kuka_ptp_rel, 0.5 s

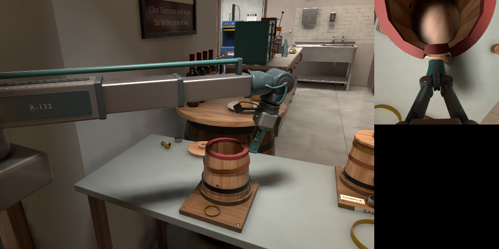R joints 50 90 180 180 3 -105 -168, 552 -573 175, -13 23 -97, 88 48 0, 0. Torso joints 702. Base. Camera -225 -718 557, 84 42 -36, 44 -90 -2

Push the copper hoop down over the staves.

PTP_REL {A1 -0.11, A2 -0.49, A3 -1.0, A4 -1.0, A5 0.01, A6 0.49, A7 0.08}
